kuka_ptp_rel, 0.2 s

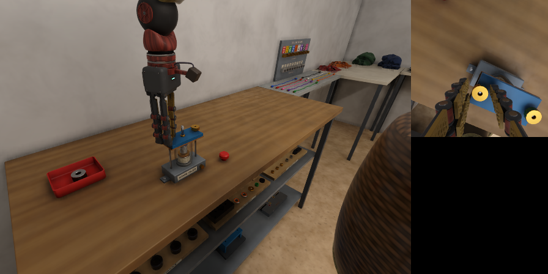R joints -36 27 36 80 0 37 -6, 524 360 149, 0 0 -100, 68 -74 0, 34. Torso joints 376. Camera 52 501 409, 77 -42 -49, -47 -88 1

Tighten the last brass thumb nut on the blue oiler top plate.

PTP_REL {A1 -0.01, A2 0.03, A3 -0.04, A4 -0.01, A5 0.07, A6 0.09, A7 -23.85}
